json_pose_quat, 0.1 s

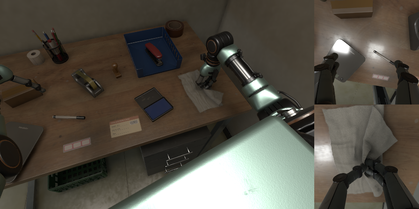R 460 -470 31, -1 0 -100, -13 -99 0, 0, tips 0 -8 146, 12 5 147, -12 5 148. L 657 237 160, 0 0 -100, 0 -100 0, 126, tips 0 75 145, 12 -74 147, -12 -74 147. Camera 117 -34 647, 48 -26 -84, -47 -88 0
{"right": {"position": [0.460, -0.470, 0.031], "rotation": [0.000, -0.998, 0.063, 0.003], "gripper": 0.000, "thumb": [0.000, -0.008, 0.146], "index": [0.012, 0.005, 0.147], "middle": [-0.012, 0.005, 0.148]}, "left": {"position": [0.657, 0.237, 0.160], "rotation": [0.001, -1.000, 0.000, 0.001], "gripper": 0.126, "thumb": [0.000, 0.075, 0.145], "index": [0.012, -0.074, 0.147], "middle": [-0.012, -0.074, 0.147]}}

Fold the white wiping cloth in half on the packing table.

{"right": {"position": [0.461, -0.465, 0.028], "rotation": [0.001, -0.998, 0.063, 0.003], "thumb": [0.000, 0.004, 0.141], "index": [0.012, -0.004, 0.143], "middle": [-0.012, -0.006, 0.144]}, "left": {"rotation": [0.000, -1.000, 0.000, 0.001]}}
